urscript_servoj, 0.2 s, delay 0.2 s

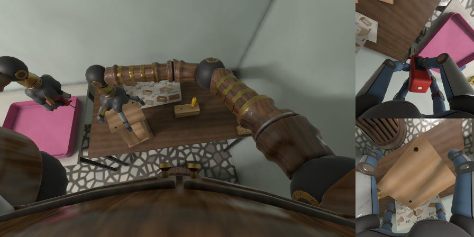R joints -13 67 -87 84 66 -90 69, 469 310 357, 0 -1 -100, 89 47 0, 195, tips 0 -113 177, 115 0 176, 0 113 177, -115 0 176. L joints 99 84 -105 119 63 -74 22, 504 623 418, 19 17 -97, -98 8 -18, 31, tips 0 25 176, 15 -12 173, -21 -25 176, -34 13 179. Torso joints 616. Base. Camera 98 9 1078, 42 1 -91, 2 -100 0
servoj([-0.2256, 1.1630, -1.5221, 1.4657, 1.1585, -1.5762, 1.1967]) # right
rq_move(0) # right
set_thumb([0.000, -0.113, 0.177]) # right
set_index([0.115, 0.000, 0.176]) # right
set_middle([0.000, 0.113, 0.177]) # right
set_ring([-0.115, 0.000, 0.176]) # right
servoj([1.7197, 1.4619, -1.8290, 2.0742, 1.1009, -1.2873, 0.3789]) # left
rq_move(214) # left
set_thumb([0.000, 0.025, 0.176]) # left
set_index([0.015, -0.012, 0.173]) # left
set_middle([-0.021, -0.025, 0.176]) # left
set_ring([-0.034, 0.013, 0.179]) # left
set_torso([0.616])
set_base([0.000, 0.000, 0.0000])

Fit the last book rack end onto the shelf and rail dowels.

servoj([-0.1487, 1.1526, -1.5364, 1.6428, 1.1566, -1.6350, 1.2878]) # right
set_index([0.113, 0.000, 0.176]) # right
set_middle([0.000, 0.114, 0.177]) # right
set_ring([-0.114, 0.000, 0.176]) # right
servoj([1.7204, 1.4638, -1.8271, 2.0762, 1.1020, -1.2886, 0.3795]) # left
rq_move(234) # left
set_thumb([0.005, -0.002, 0.157]) # left
set_index([-0.012, -0.002, 0.153]) # left
set_middle([-0.010, 0.014, 0.151]) # left
set_ring([0.022, 0.006, 0.134]) # left
set_base([0.000, 0.000, 0.0001])
